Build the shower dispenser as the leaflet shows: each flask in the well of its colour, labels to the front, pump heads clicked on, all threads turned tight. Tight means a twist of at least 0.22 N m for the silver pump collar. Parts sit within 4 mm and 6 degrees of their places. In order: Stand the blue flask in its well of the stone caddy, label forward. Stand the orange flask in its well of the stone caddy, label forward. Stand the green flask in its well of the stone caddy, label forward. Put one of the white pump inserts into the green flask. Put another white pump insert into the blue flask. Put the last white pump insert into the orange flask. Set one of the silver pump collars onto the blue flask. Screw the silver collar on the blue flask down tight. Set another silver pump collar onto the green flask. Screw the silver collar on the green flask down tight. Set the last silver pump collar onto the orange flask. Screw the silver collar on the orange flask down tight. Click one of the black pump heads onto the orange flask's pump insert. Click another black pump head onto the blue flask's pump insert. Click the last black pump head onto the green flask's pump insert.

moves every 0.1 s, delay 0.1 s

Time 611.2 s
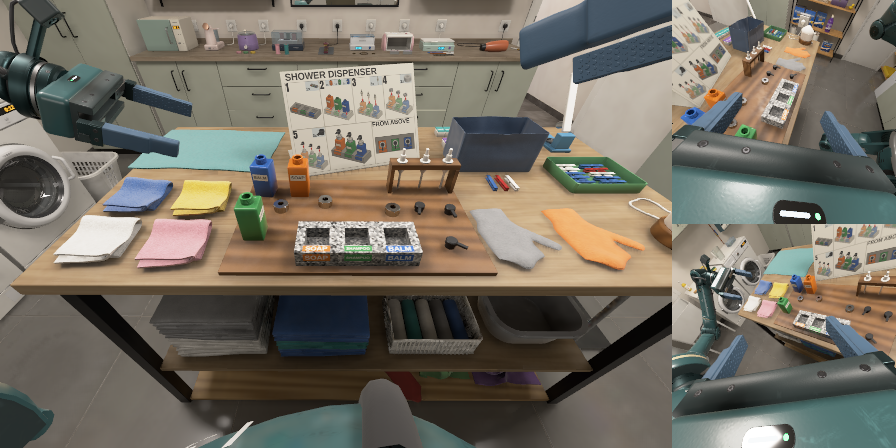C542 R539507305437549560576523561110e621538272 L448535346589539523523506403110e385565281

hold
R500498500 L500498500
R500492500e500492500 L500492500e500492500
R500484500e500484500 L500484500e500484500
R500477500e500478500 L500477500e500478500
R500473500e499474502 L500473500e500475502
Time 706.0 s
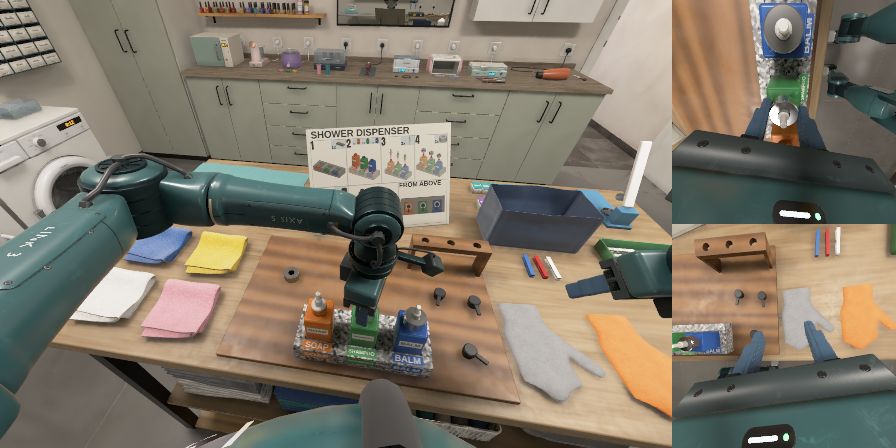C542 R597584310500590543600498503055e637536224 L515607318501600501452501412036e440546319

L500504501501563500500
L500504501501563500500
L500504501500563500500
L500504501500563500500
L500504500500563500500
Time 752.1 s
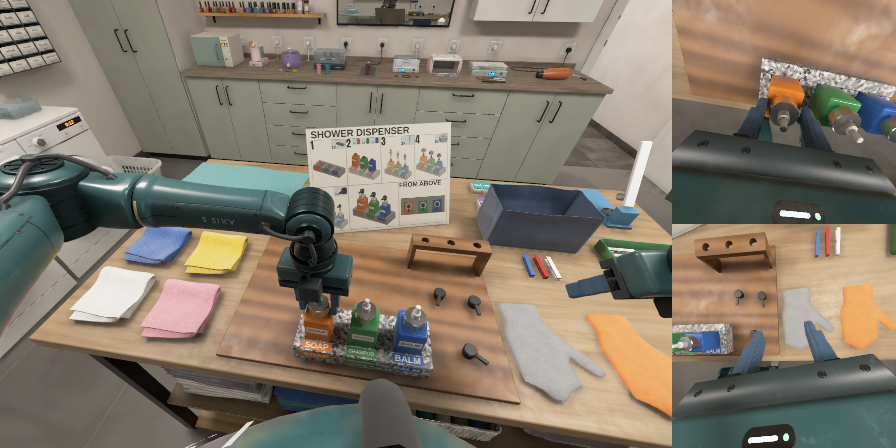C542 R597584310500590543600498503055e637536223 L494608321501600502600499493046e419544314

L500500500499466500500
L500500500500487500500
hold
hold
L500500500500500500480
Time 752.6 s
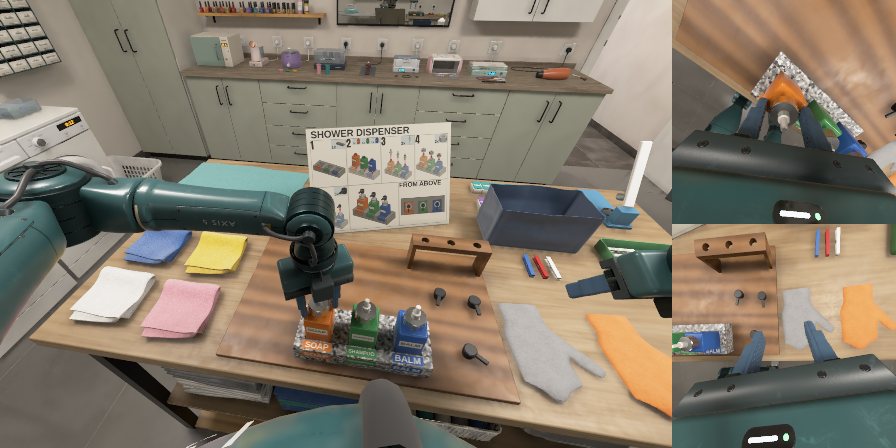C542 R597584310500590543600498503055e637536223 L494609321501600502594498533046e419546314

hold
hold
hold
L500500500500504500500
L500500500500523500500e501494501
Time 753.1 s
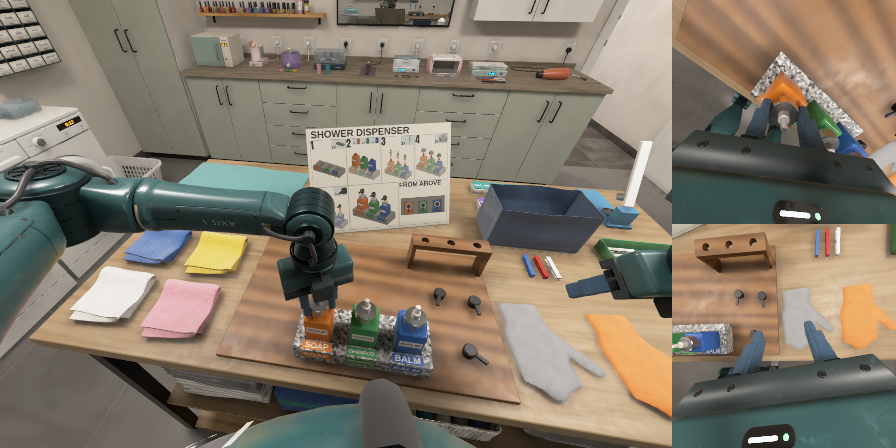C542 R597584310500590543600498503055e637536223 L494609321501600502595498531036e419546314

L500500500500543501500
L500501500501554501500
L500501500501556501500
L500501500501556500500
L500501501501556501500
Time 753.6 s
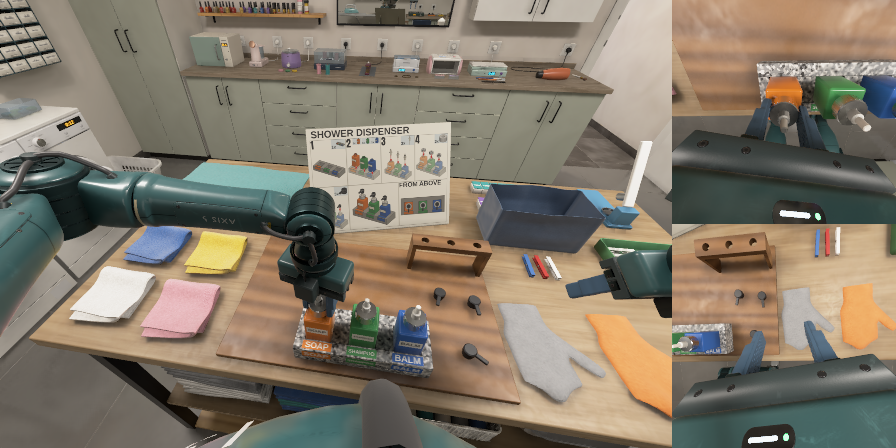C542 R597584310500590543600498503055e637536223 L494609321501600502589500453036e419543315

L500501501501556501500e500493501
L500501501501556501500
L499501501501556501500
L499501501501556500500
L500501501502556500500
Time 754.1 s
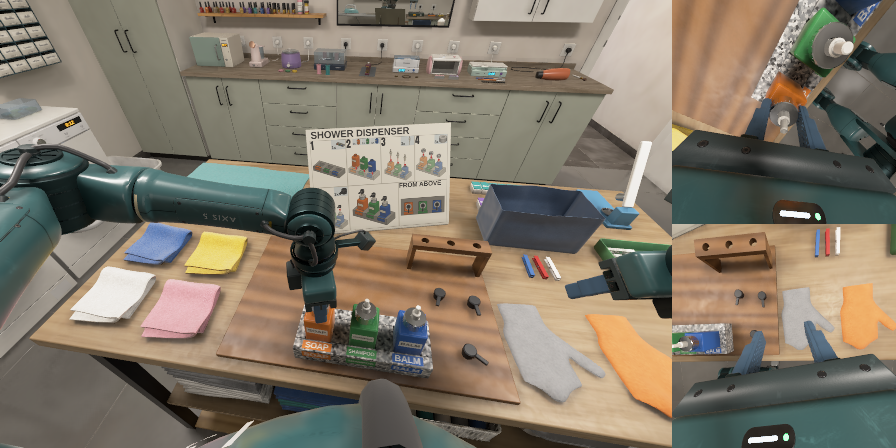C542 R597584310500590543600498503055e637536223 L494609321501600501508501400036e420541315

L500501501502556500500e502493501
L500501501502557500500
L500501501501557500500
L500501501501556500500
L500501501501556500500
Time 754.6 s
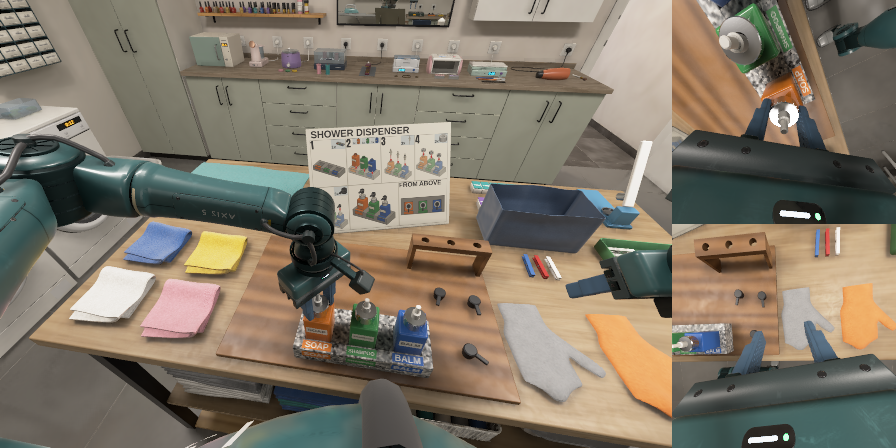C542 R597583310500590543600498503055e637536223 L494609321501600501419501441036e420538315

L501501500501556500500e502493501
L501501500501556500500
L500501500501556500500
L500501500501554500500
L500501500501543500500
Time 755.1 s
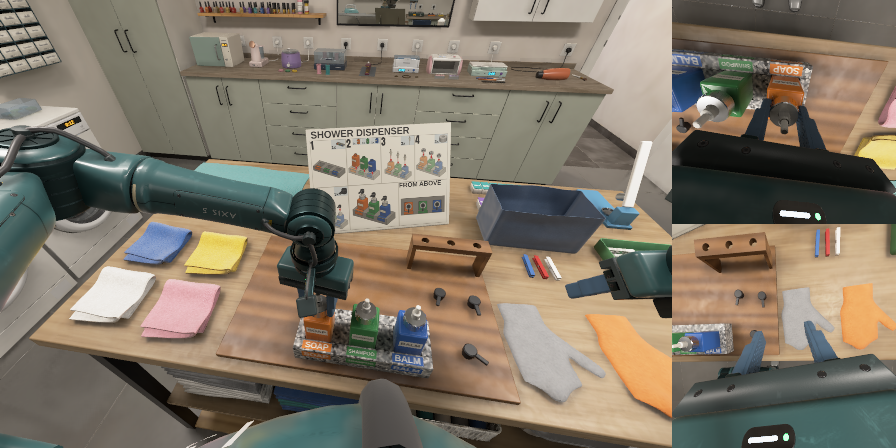C542 R597584310500590543600498503055e637536223 L494609321501600502407500537036e421536316

L500501501500531500500
L500501501500522500500
L500501500501517500500
L500500500501510500500
hold
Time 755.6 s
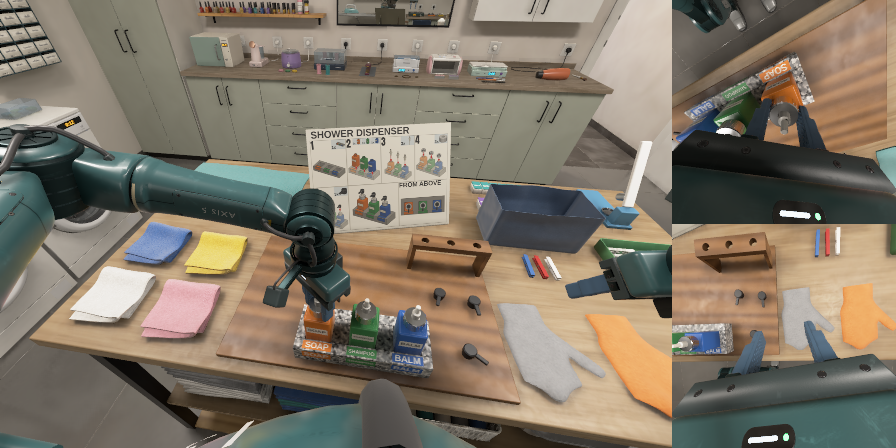C542 R597584310500590543600498503055e637536223 L494609321501600502433499574036e421536316

hold
R493508507500500500489 L500500500500502500519
R485517515500501500500
R476528524
R470535531500502501500 L500498501
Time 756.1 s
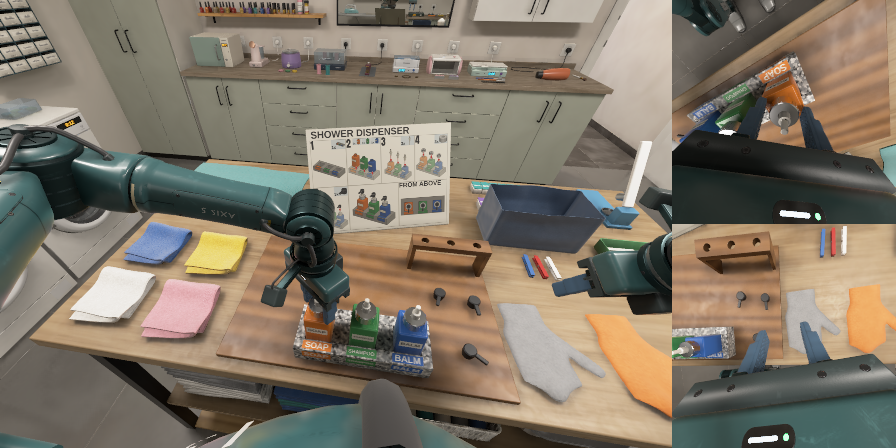C542 R593588314501590543600498502044e637538228 L494609321501600502435499576053e421536316

R465540535500502501500 L500487500
R464541536500502501500 L499476500500499500500
R464542535501503500500 L496470501500495501500
R465542534501503500500 L492470502499489501500
R466542534e471525542 L484476503497473502500e488485494
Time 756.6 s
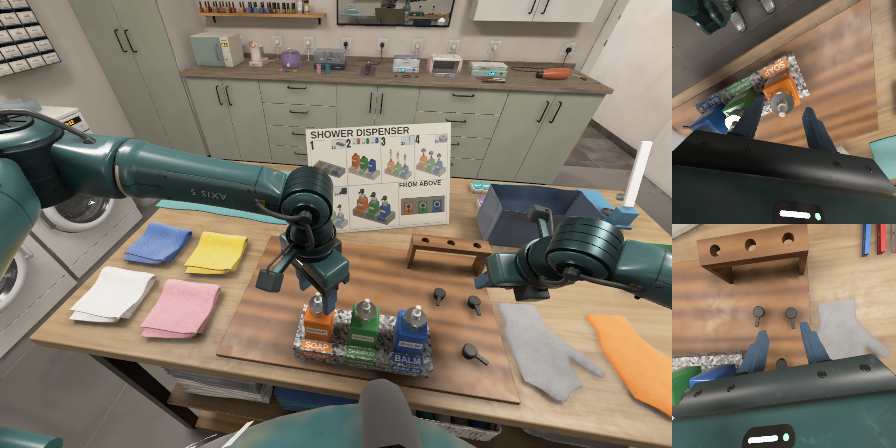C542 R573612334502591542600499497044e626554260 L492598321500600502429499571055e418530314

R468541532500502501500e470523537 L476483503495458503500e483488492
R475533525e475519527 L473488504494449504500e479493491
R484524516e482514516 L473490504494448503500e477497488
R493513507 L474491504494448501500e475497486
L474492504493448500500
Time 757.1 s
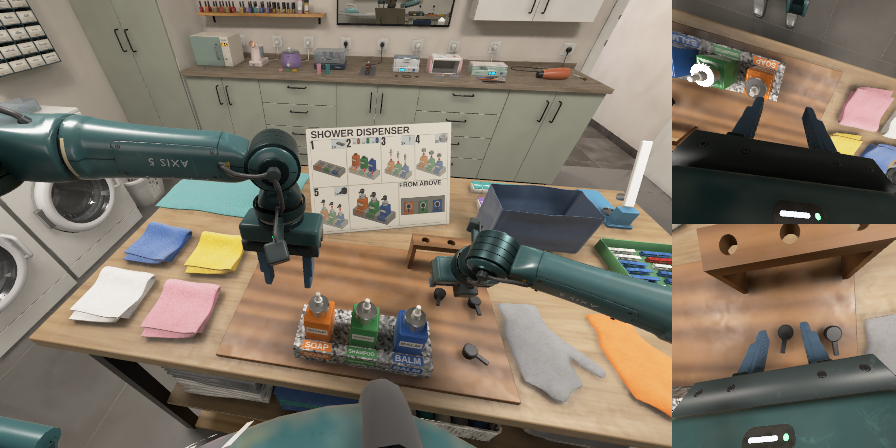C542 R562627345502591542600500495044e616562271 L481591323499600493400499502055e410526310

R500500500 L474492504493448499500
L474492505494448498500
L475493506496448497500
L475493507496448496500e467502470
L475493507497448495500e468502467
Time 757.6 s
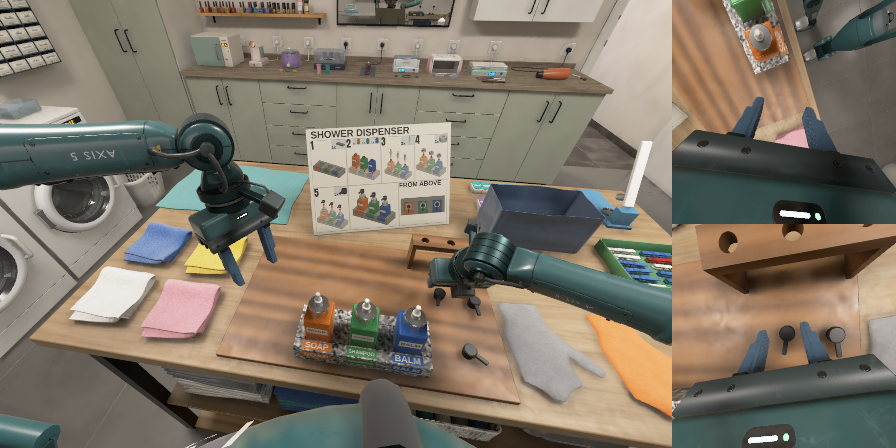C542 R562627345502591542600500496044e615562272 L467587326515598488440499420055e394527299

L474494508498448495500e470503465
L473495509499448494500e474504464
L473495510500448494500
L472495510501448495500
L472495510502448495500
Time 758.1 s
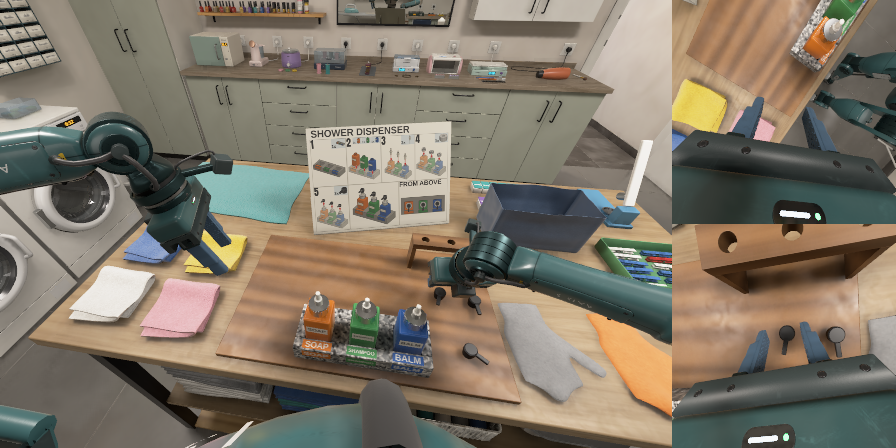C542 R562627345502591542600500496044e615562272 L453583330529595509530499405055e379529281

L470496511504448496500
L469497511504450497500
L472500509504459497500
L477502507503470498500
L486502504502484500500
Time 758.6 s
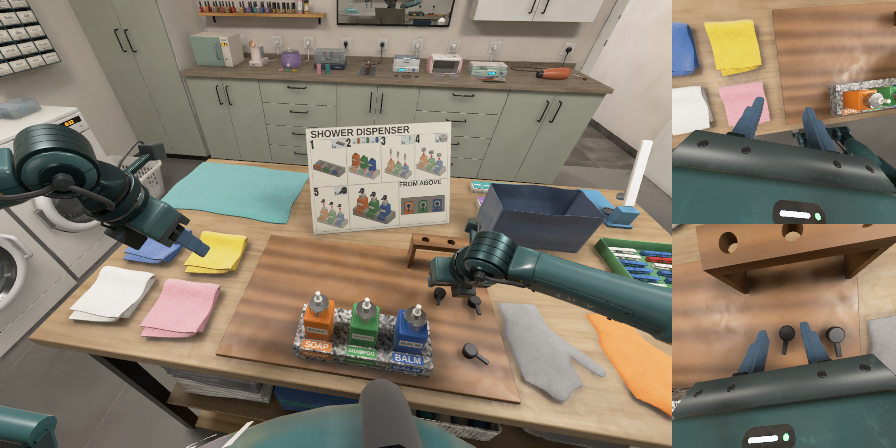C542 R562627345502591542600500496044e615562272 L436582336516591537593499462055e371534265

L495500501501494500500
L499500500500499500500
hold
R500502500
R501511500501501499500
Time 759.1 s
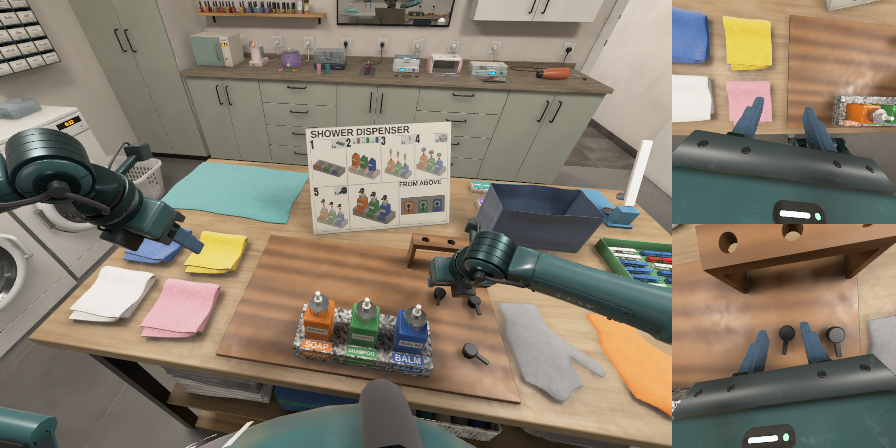C542 R562627345502591542600500496044e615562272 L435582336514591539595499468055e371534264

R501521500501502499500
R500524500
R500519501
R500511500
hold
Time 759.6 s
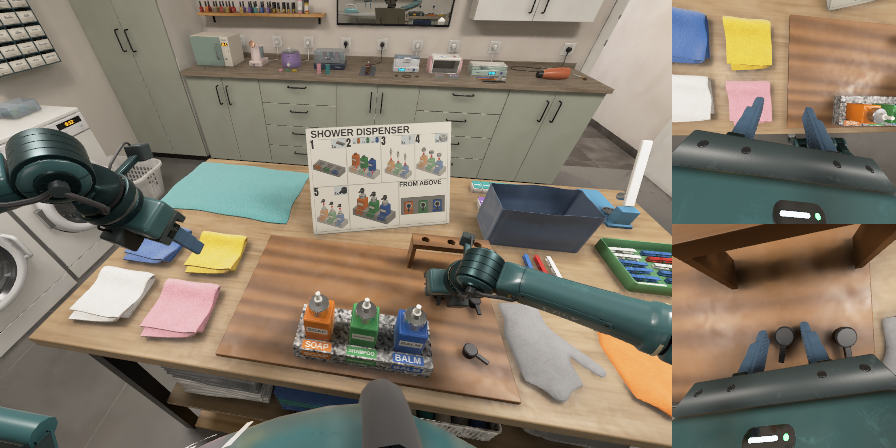C542 R562636345503590543600499494044e613566272 L435582336514591539595499467055e371534264

hold
hold
R501500500500500500460
R500500500500500500460
R500500500500500500460
R500500500500500500467
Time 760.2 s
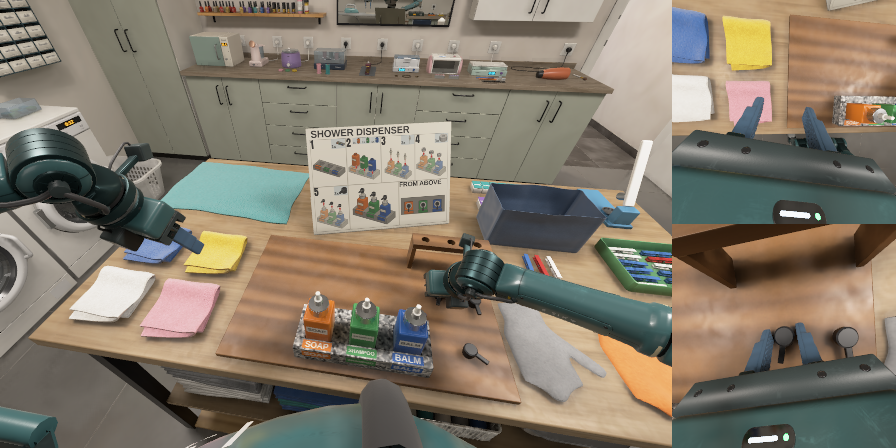C542 R562636345503590543600499494028e613567272 L435582336514591539595499467055e371534264

hold
hold
R500493500
R499482499
R492467497500498500500e504485503
R481455494500496500500e502482507
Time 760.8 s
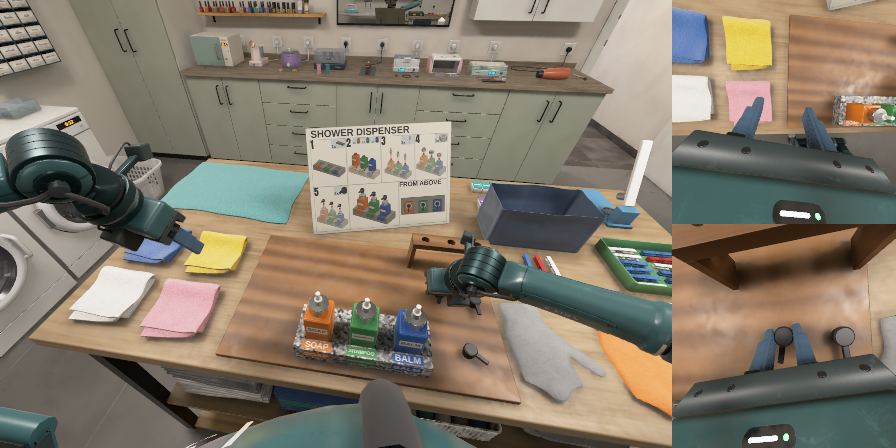C542 R562633345503590543600499494025e614565272 L435582336514591539595499467055e371534264

R470451490499495500500e498482512
R460454485499494500500e491486517
R453459483500494500500
R448464481500494500500
R446469480499494500500
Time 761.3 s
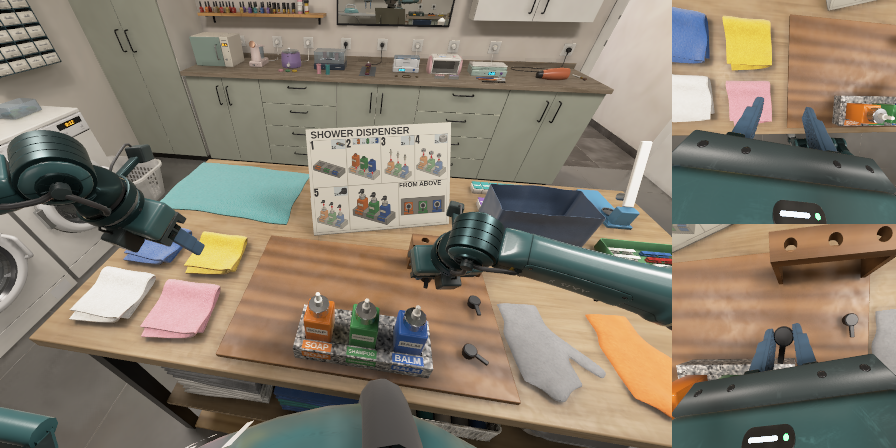C542 R543608338499590543600500504025e609558281 L435583336514591539595499467055e371534264

R444473480499494500500
R443477479500495500500
R441479479500495500500
R441483479500494500500e453493525
R442488479500494501500
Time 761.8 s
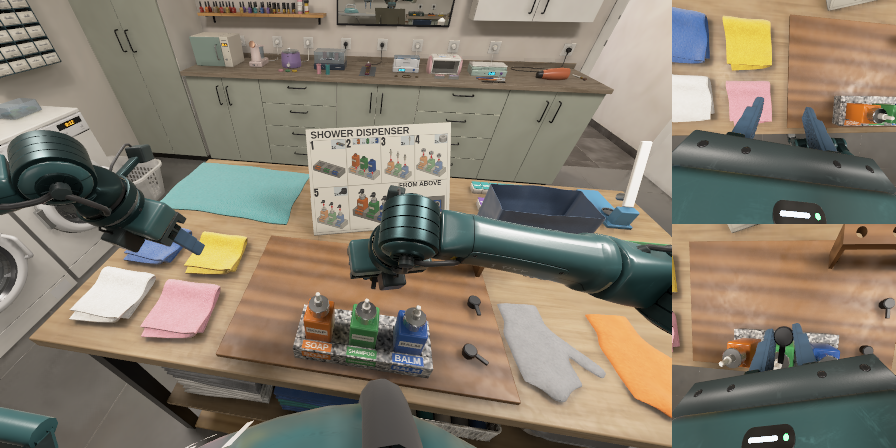C542 R516596328495590542599499513025e592556293 L435583336514591539595499467055e371534264

R451496481500495501500
R464503487500497500500
R480507493500498500500
R492505497
hold
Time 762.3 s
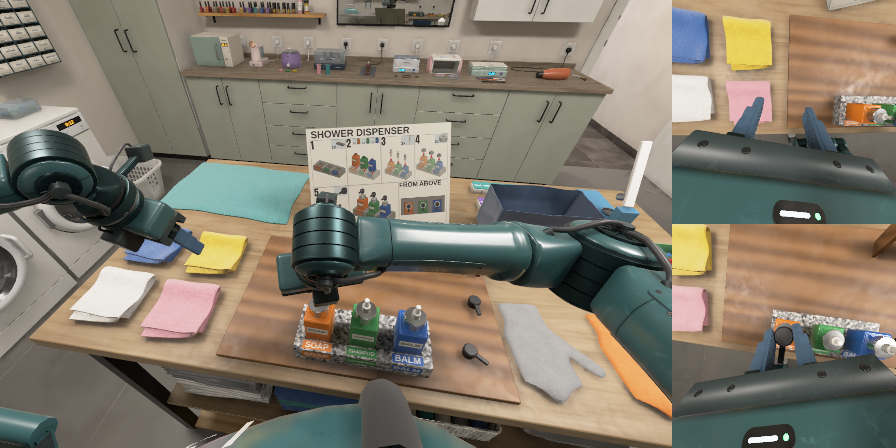C542 R494594320492590542598499520025e573555299 L435583336514591539595499467055e371534264

hold
hold
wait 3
R500503501
R500506501500501500500
R500508501
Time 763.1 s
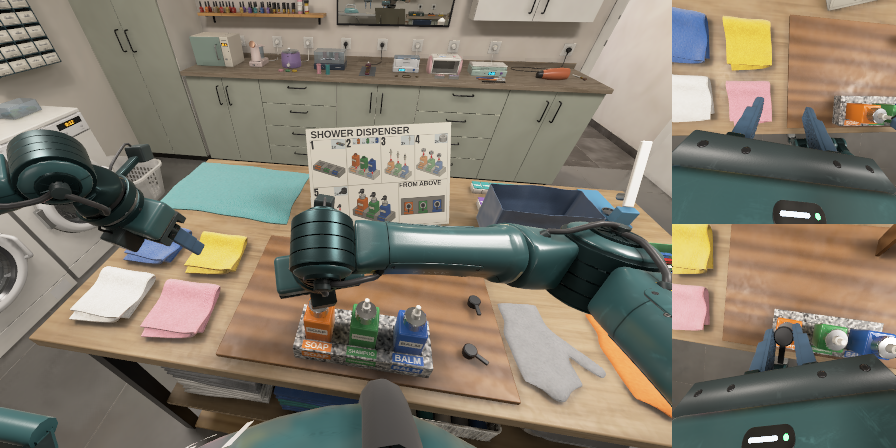C542 R493595320491590542598500520025e573556299 L435583336514591539595499467055e371534264

R500508500
R500508500
R500510500
R500512500
R501513500
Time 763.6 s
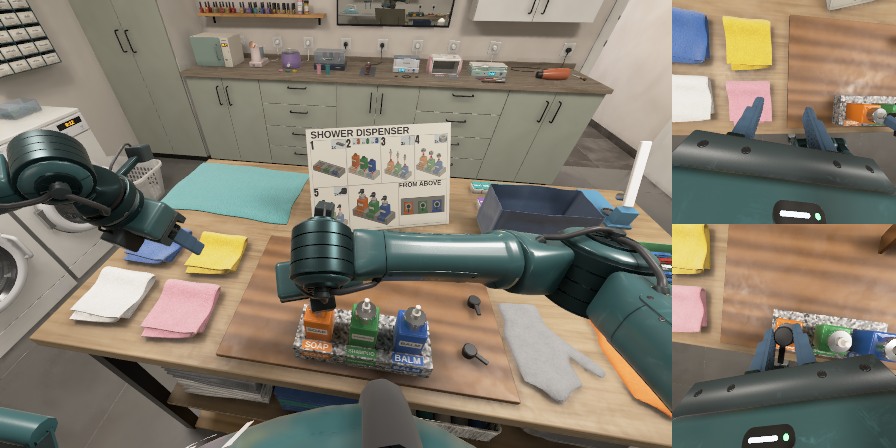C542 R493598321492590543598500520025e572557299 L435583336514591539595499467055e371534264

hold
hold
R500504500
R501500500
R500498500
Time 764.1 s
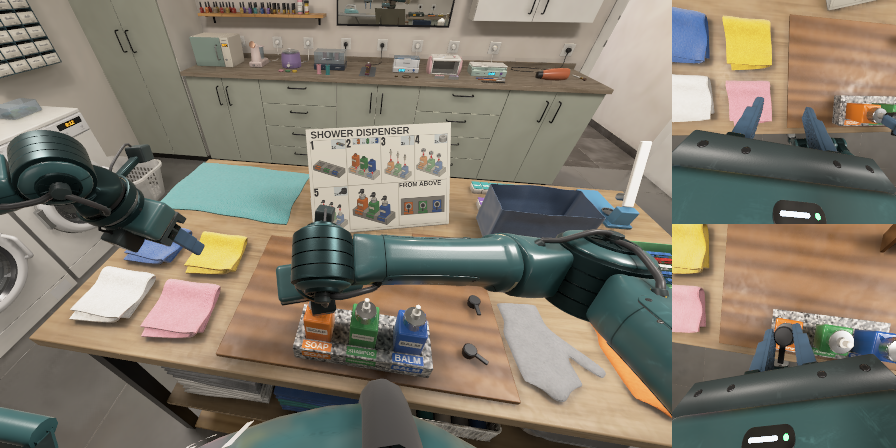C542 R493599320492590543598500520025e573558299 L435583336514591539595499467055e371534264

R500496500
hold
hold
R500499500
hold
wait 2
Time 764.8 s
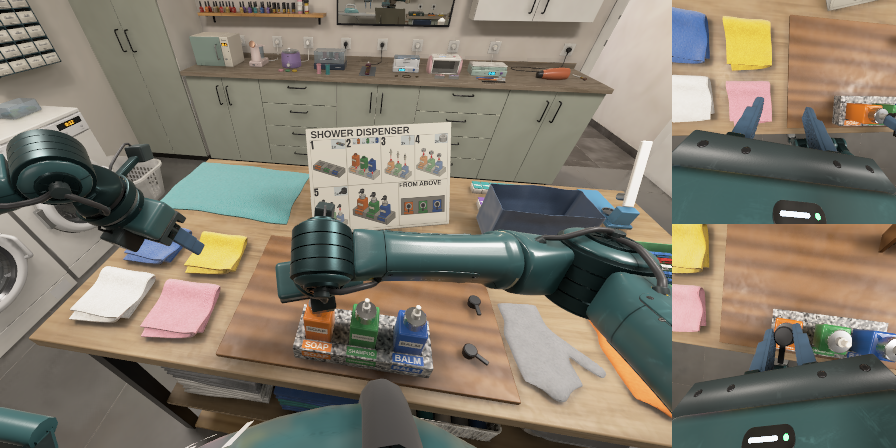C542 R493598320492590542598500520025e573557299 L435583336514591539595499467055e371534264

R500502500
R500504500
hold
hold
hold
R500500500500500500520
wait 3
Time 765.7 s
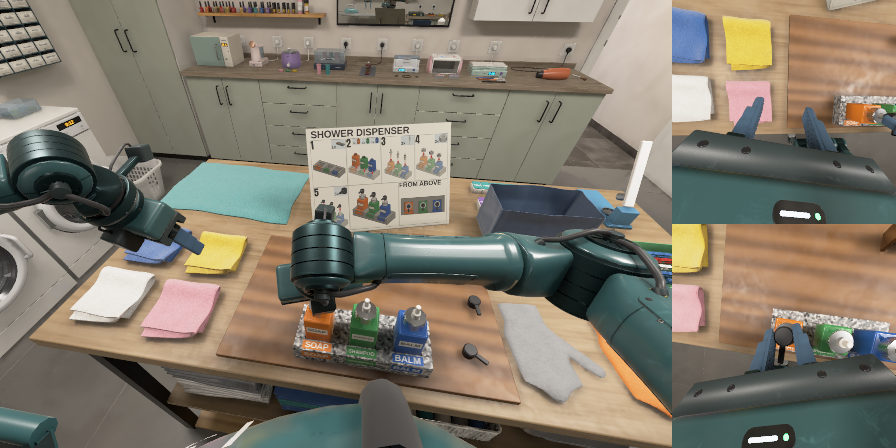C542 R493599320492590542598500520025e573558299 L435583336514591539595499467055e371534264

hold
hold
hold
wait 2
R500499500
R501493500
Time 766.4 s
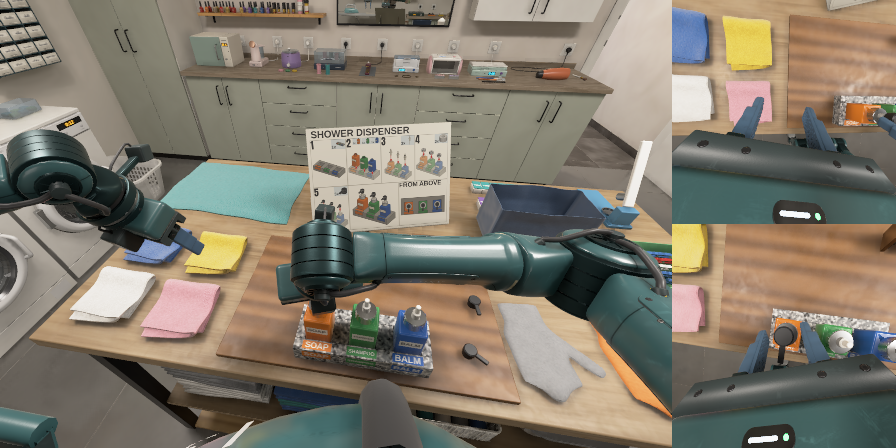C542 R493599320492590542598500520045e573558299 L435583336514591539595499467055e371534264

R501482500
R510477502
R526480505
R544490510500501500500
R556504513500502500500
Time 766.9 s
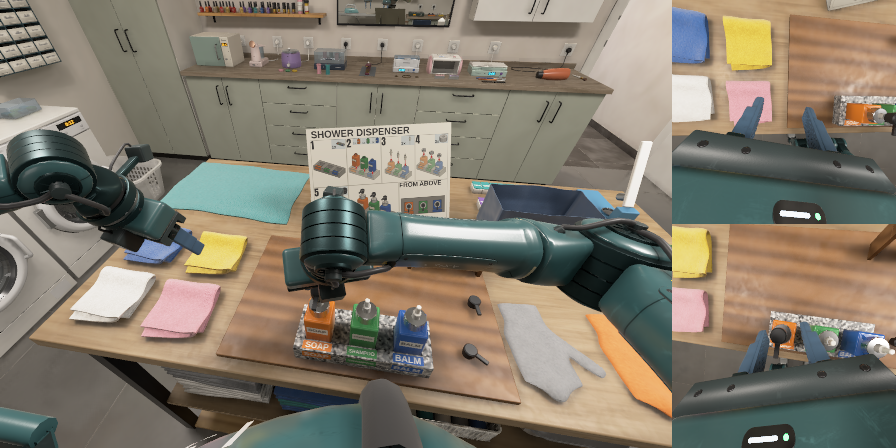C542 R498591321492590542598500520045e577554299 L435583336514591539595499467055e372534264

R560515514499502500500
R561520514
R560523514499501499500
R559526513499502499500
R559527513
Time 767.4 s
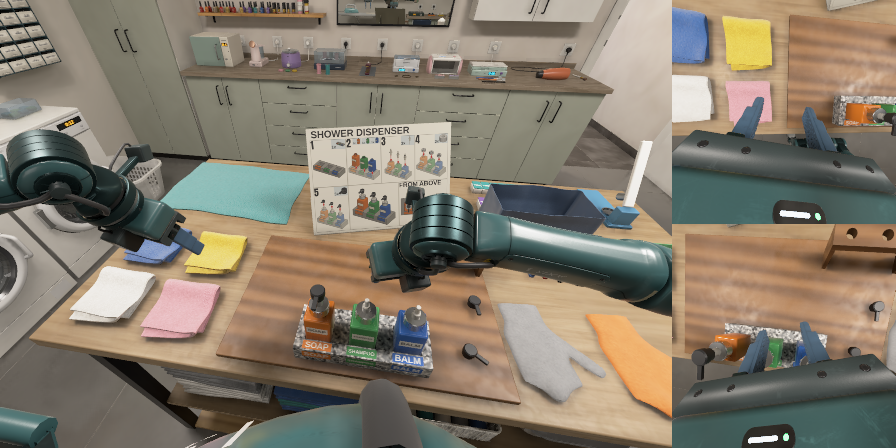C542 R532599329493591541599500517045e609556281 L435583336514591539595499467055e371534264

R558528513500502500500e534499464
R557530513
R557531513500501500500
R556531513499501500500
R554531512499502500500
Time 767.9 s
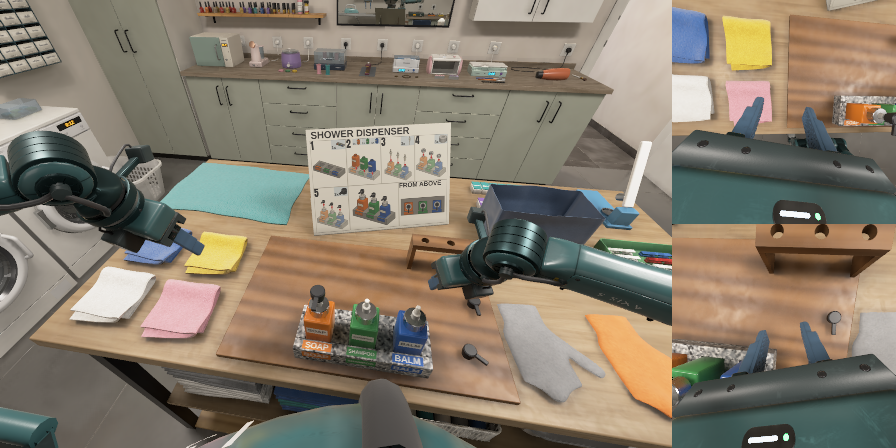C542 R559614335494591541599500515045e621557267 L435583336514591539595499467055e371534264

R545529510
R533524507
R519515504
R508506502
hold
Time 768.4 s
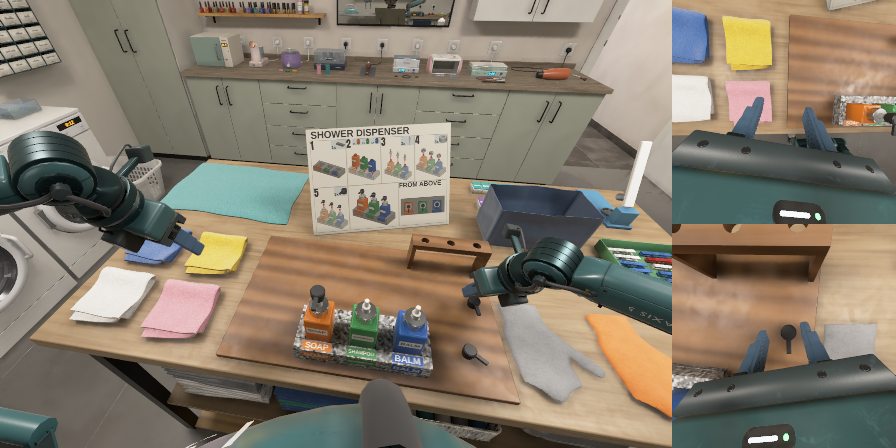C542 R580627340495591540599500513045e625558259 L435583336514591539595499467055e371534264

hold
hold
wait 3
R500511499500501500500
R500522499500502500500
R500525499
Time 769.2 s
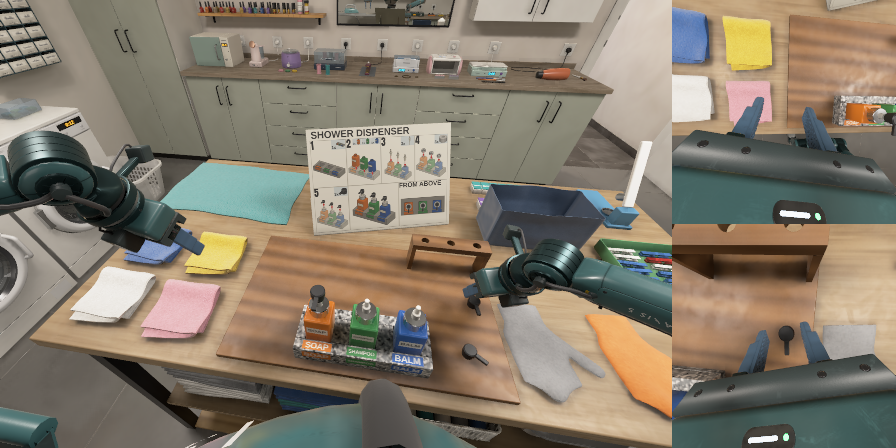C542 R580629340495591540599500512045e625559259 L435583336514591539595499467055e371534264

R500519500e497505503
R499511500
hold
hold
hold
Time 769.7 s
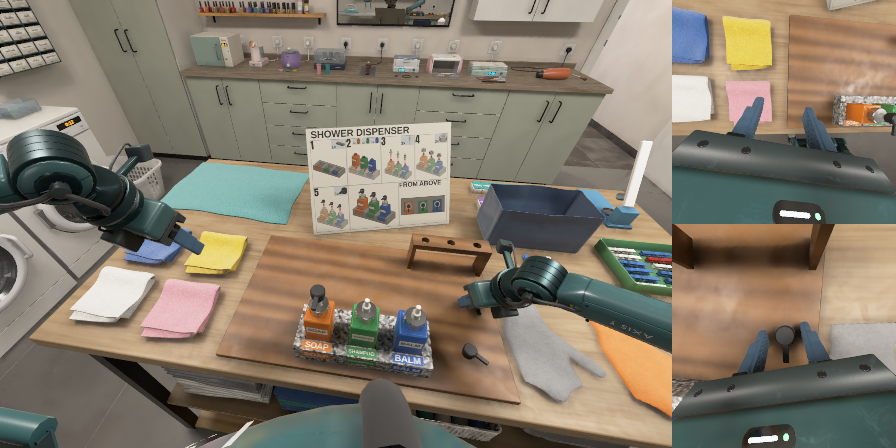C542 R580637339496591540599500511045e624561260 L435583336514591539595499467055e371534264

R501500500500500499460
R501500500500500499460
R500499500500500500460
hold
hold
hold
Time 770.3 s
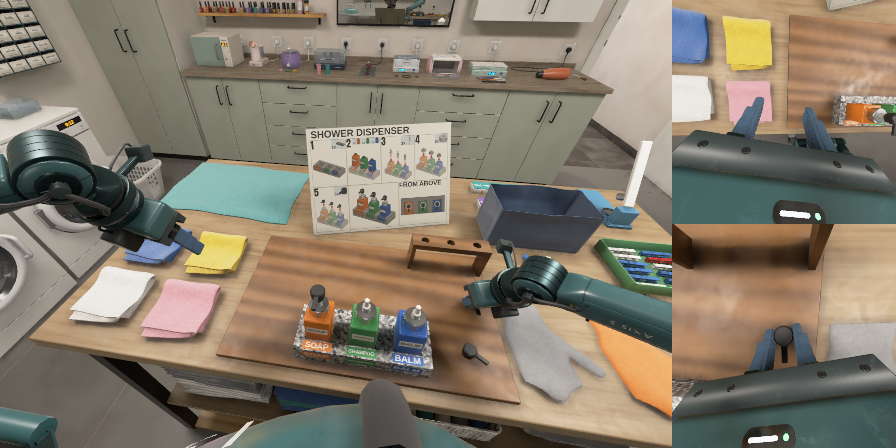C542 R580637339496591540599500511024e624561260 L435583336514591539595499467055e371534264

R499495500
R497485498
R489473494
R478463487500501500500
R469458482500502500500
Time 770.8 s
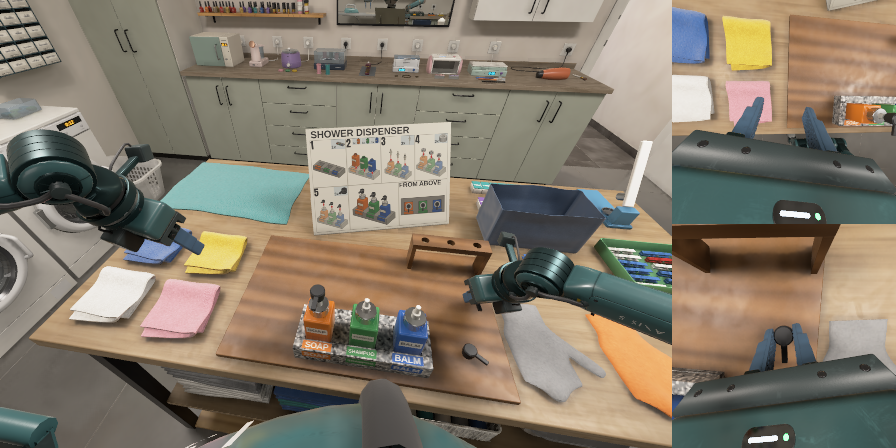C542 R575626337496591541599499511024e625558259 L435583336514591539595499467055e371534264

R464456479500503500500
R461457478
R460458477500502500500e491491519
R458460476499502500500e488491524
R457462475499502500500e482494529
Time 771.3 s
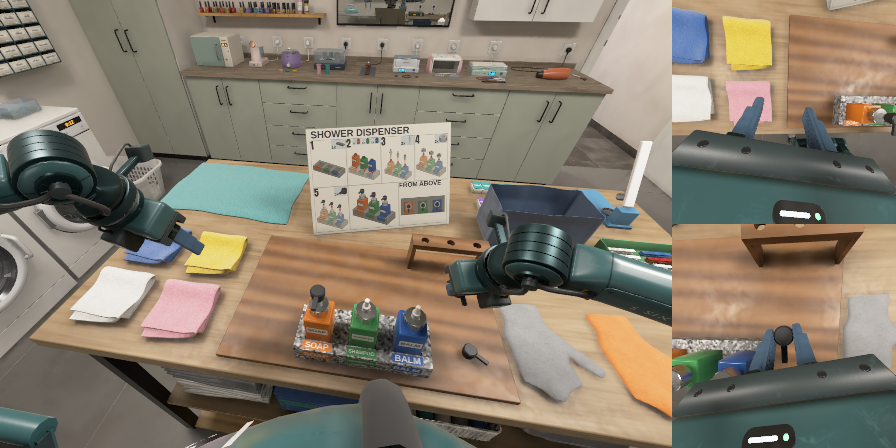C542 R558606327498591541600499507024e624555264 L435583336514591539595499467055e371534264

R457467475499502500500e476495533
R458473475500502500500e473496534
R465485480500502500500
R476501487
R488508493
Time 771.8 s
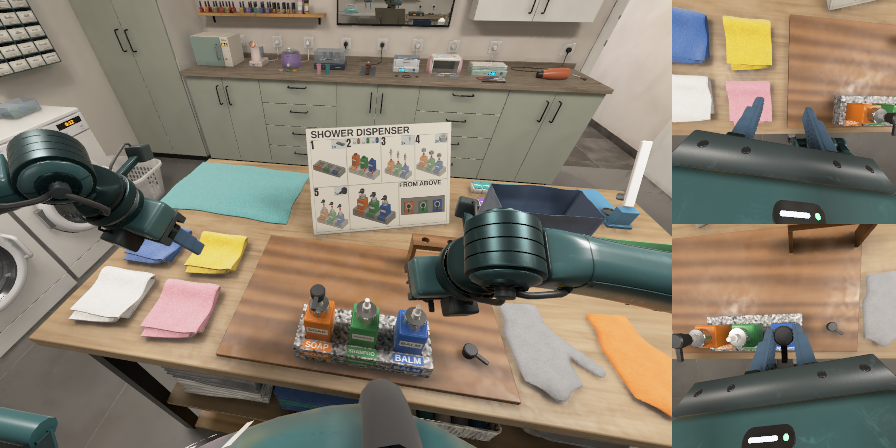C542 R537592315499591541600499503024e612553279 L435583336514591539595499467055e371534264

R495506497
hold
hold
hold
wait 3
R501504500
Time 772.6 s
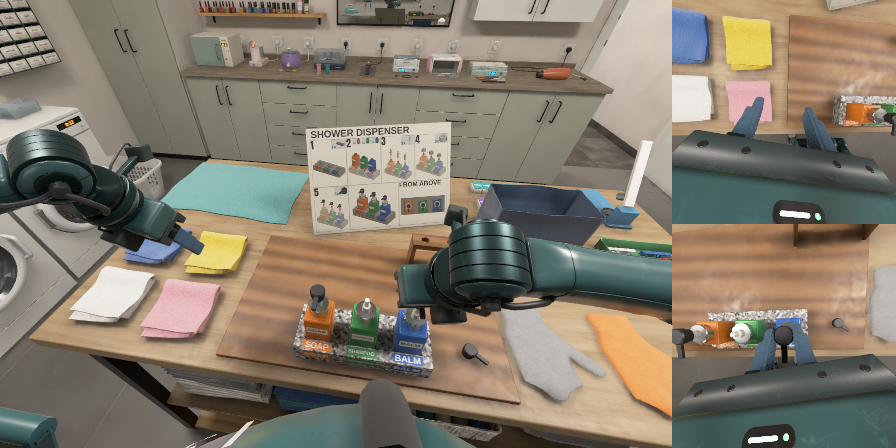C542 R535595314499591541600499503024e609554281 L435583336514591539595499467055e371534264

R502507500
R501508500500500501500
R501508500
R501508500
R500510500
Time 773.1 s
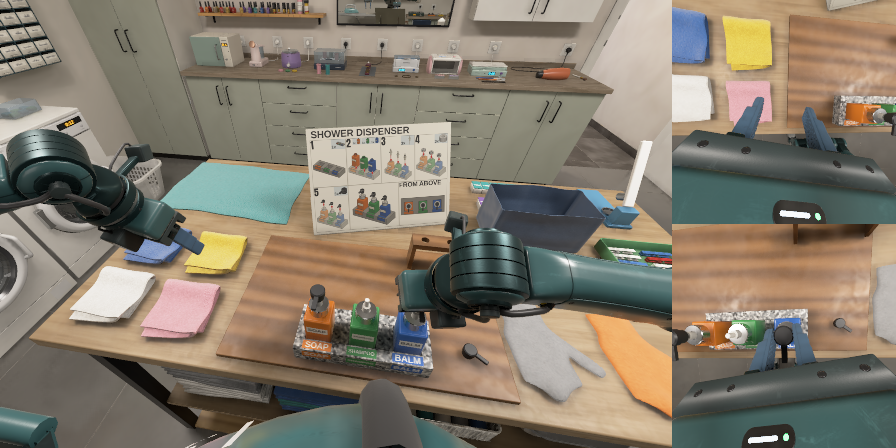C542 R536598314498591541600500503024e610556280 L435583336514591539595499467055e371534264

R500511500
R500513500
hold
hold
R501504500
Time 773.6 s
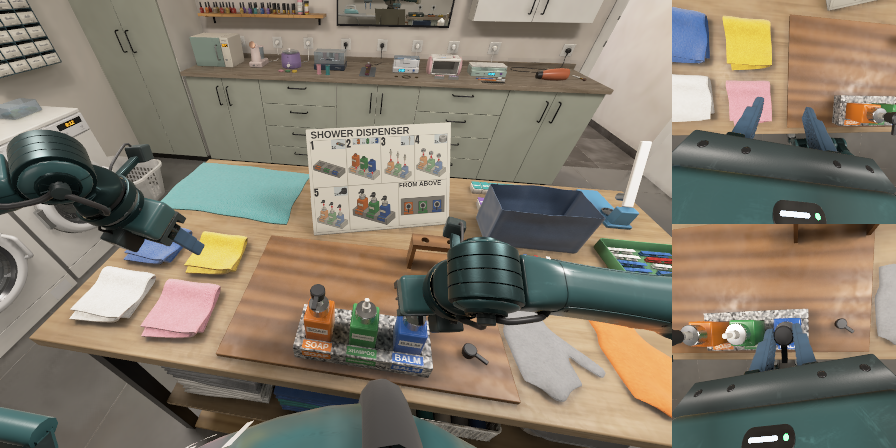C542 R536599314498591542600500503024e610557280 L435583336514591539595499467055e371534265

R501500500
R500498500
R500496500
hold
hold
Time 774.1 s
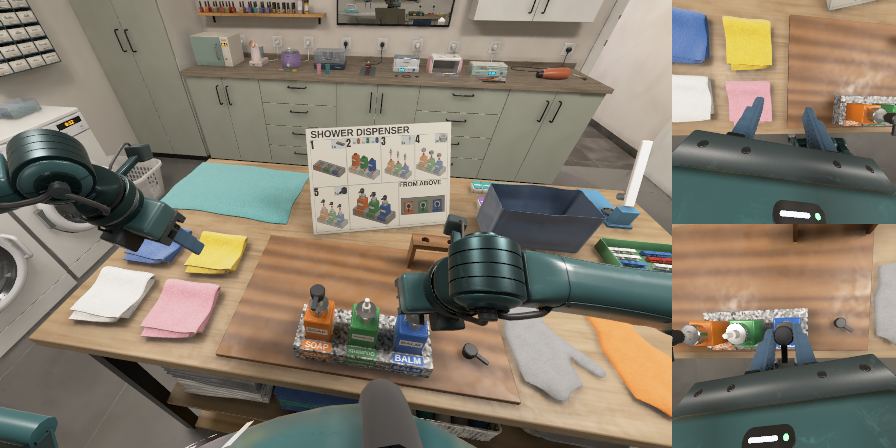C542 R536598314499591541600500503024e610557280 L435583336514591539595499467055e371534264

hold
R500501500
R500503500
R500503500
hold
hold
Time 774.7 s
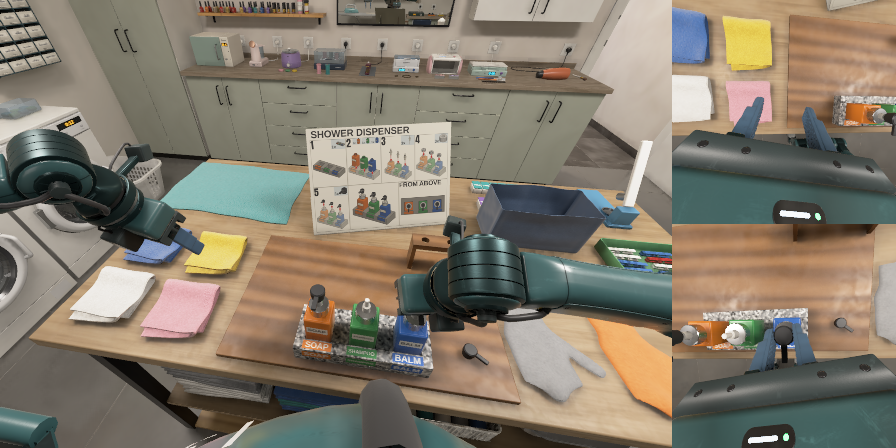C542 R536599314499591541600500503024e610557280 L435583336514591539595499467055e371534264

R500500500500500500520
hold
hold
hold
hold
hold
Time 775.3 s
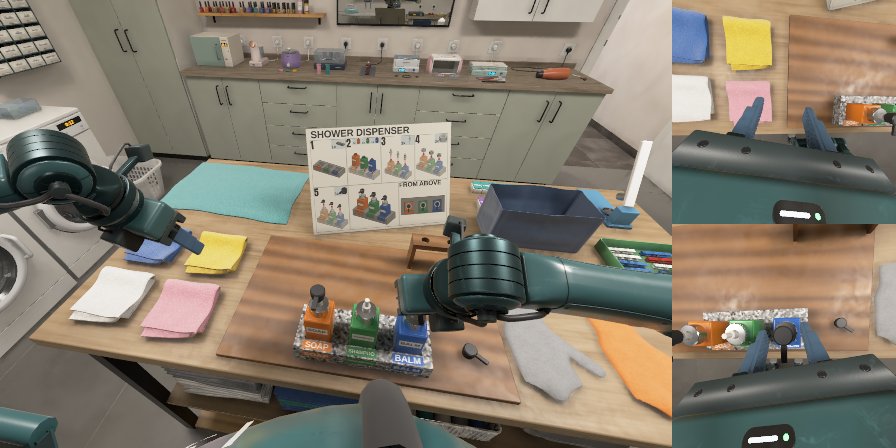C542 R536599314499591541600500503044e610557280 L435583336514591539595499467055e371534264

R500497500
R501487500
R504478500500499500500
R517478499500494500500
R532486498499489499500
R545505497499484499500
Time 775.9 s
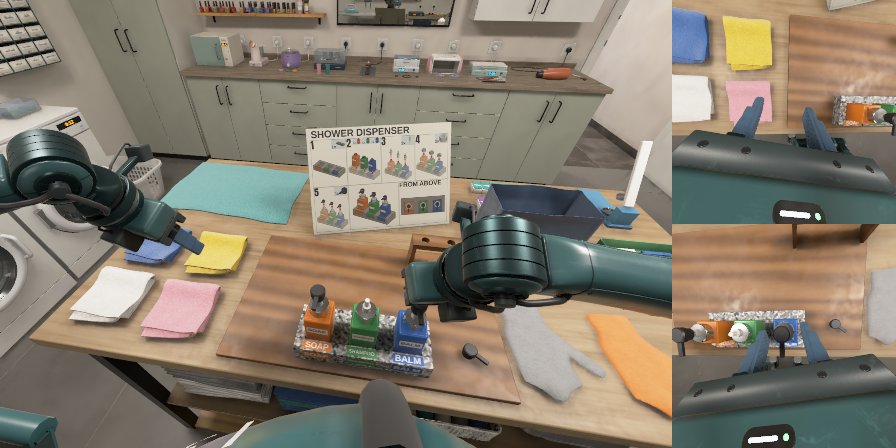C542 R541591313496591541600500509044e618552274 L435583336514591539595499467055e372534264

R550524497499481500500
R547541496499480500500e534495436
R539550497500480500500
R528556498500480499500
R519556498500481499500
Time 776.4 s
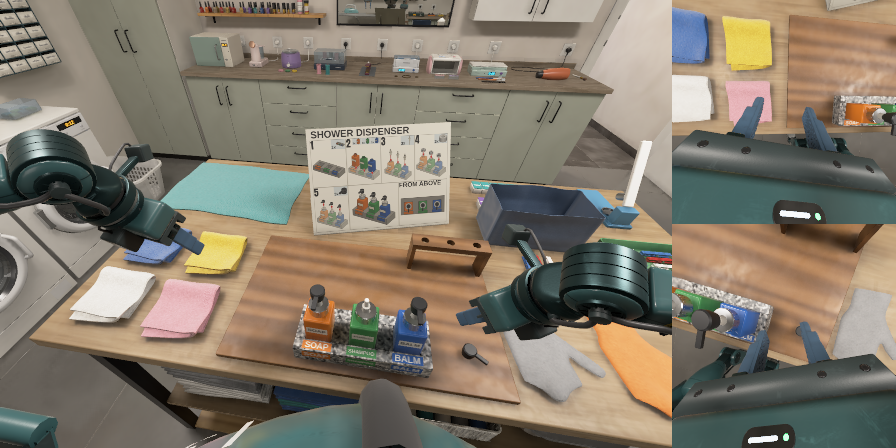C542 R561606312485592536592500538044e631550249 L435583336514591539595499467055e371534264

R510547499500486500500
R505533499500492500500
R501517499500496500500
R500506500
hold
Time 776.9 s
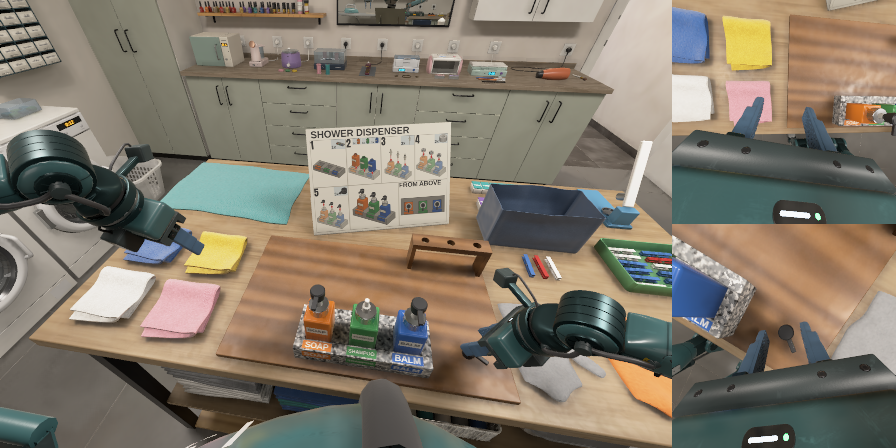C542 R567627311478592532582500557044e632554244 L435583336514591539595499467055e371534264

hold
hold
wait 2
R499510500500501500500
R499521500
R500524499499501500500
